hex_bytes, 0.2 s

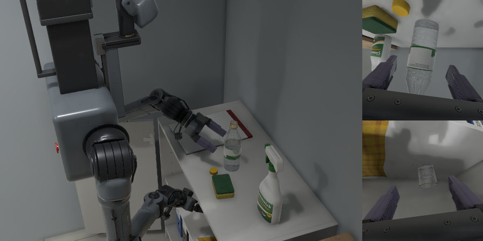R 24 1391 1339, 50 71 50, -71 0 70, 94. L 110 1085 1364, 80 47 -36, 41 0 91, 94. Base. Camera 1547, -1 59 81, 100 3 0

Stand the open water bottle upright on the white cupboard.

8008008008008008000007C47FE68A800800800000800800800
